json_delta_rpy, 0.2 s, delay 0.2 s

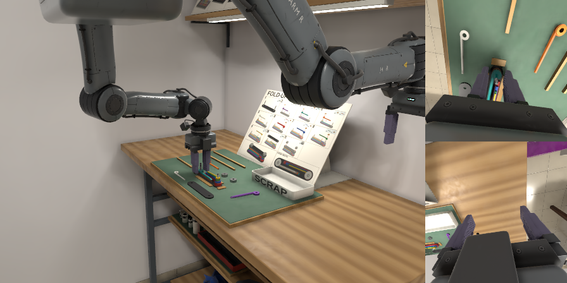R 636 -194 224, 0 0 -100, 0 -100 0, 94. L 369 347 39, 0 0 -100, 100 0 0, 31. Base. Camera -161 -628 452, 49 83 -28, 86 -51 0

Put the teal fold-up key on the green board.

{"left": {"position": {"x": 0.0, "y": 0.4, "z": -0.1}, "grip": 0.15}}
